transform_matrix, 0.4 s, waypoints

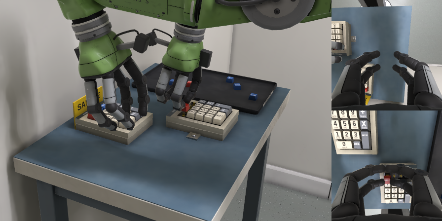R 468 66 49, 15 0 -99, 0 -100 0, 0, tips 18 -9 128, 18 5 127, -18 14 131, -18 -12 131. L 478 251 102, -31 -11 -95, -2 99 -11, 30, tips 18 23 146, 18 -23 147, -18 -23 147, -18 23 147. Base. Camera 126 841 452, 38 -81 -44, -90 -44 2
right matrix: 0.989 -0.001 0.145 0.468 -0.002 -1.000 0.004 0.066 0.145 -0.004 -0.989 0.049; gripper: 0.000; thumb: 0.018 -0.009 0.128; index: 0.018 0.005 0.127; middle: -0.018 0.014 0.131; ring: -0.018 -0.012 0.131
left matrix: -0.951 -0.015 -0.309 0.478 0.018 0.994 -0.105 0.251 0.309 -0.106 -0.945 0.102; gripper: 0.030; thumb: 0.018 0.023 0.146; index: 0.018 -0.023 0.147; middle: -0.018 -0.023 0.147; ring: -0.018 0.023 0.147
base: 0.000 0.000 0.000

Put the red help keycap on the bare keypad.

right matrix: 0.989 -0.002 0.146 0.469 -0.003 -1.000 0.004 0.065 0.146 -0.004 -0.989 0.040; thumb: 0.018 -0.009 0.127; index: 0.018 0.003 0.126; middle: -0.018 0.005 0.126; ring: -0.018 -0.004 0.126
left matrix: -0.951 -0.015 -0.309 0.478 0.018 0.994 -0.105 0.251 0.309 -0.106 -0.945 0.101; gripper: 0.029
